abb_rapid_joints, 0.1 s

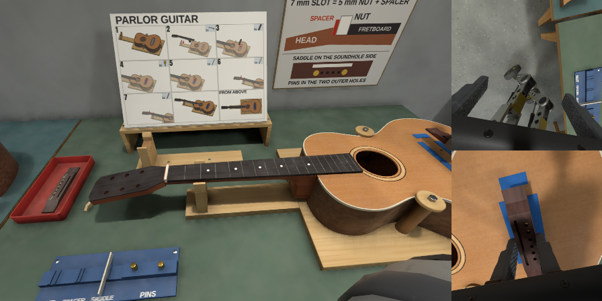R joints 81 114 -80 80 -87 92 -8, 177 -676 978, 0 0 -100, -43 -91 0, 27. L joints 148 90 -126 136 -74 105 -92, 269 328 1033, 0 -1 -100, 65 -76 1, 110. Torso joints 402. Base. Head -30 41. Camera 113 -42 1283, 65 -38 -66, -50 -87 0
T_ROB_R: MoveAbsJ [81.1,114.2,-80.4,80.5,-86.6,92.3,-8.1], vmax, fine, tool0;
T_ROB_R: g_MoveTo 27.4;
T_ROB_L: MoveAbsJ [147.9,90.4,-126.2,135.5,-74.1,104.9,-92.3], vmax, fine, tool0;
T_ROB_L: g_MoveTo 110.0;
Set_torso [401.7];
Set_base [0.0,0.0,0.0];
Set_head [-30.0,41.0];

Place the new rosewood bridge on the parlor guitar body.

T_ROB_R: MoveAbsJ [81.0,114.3,-81.5,80.8,-86.4,90.9,-8.3], vmax, fine, tool0;
T_ROB_R: g_MoveTo 17.5;
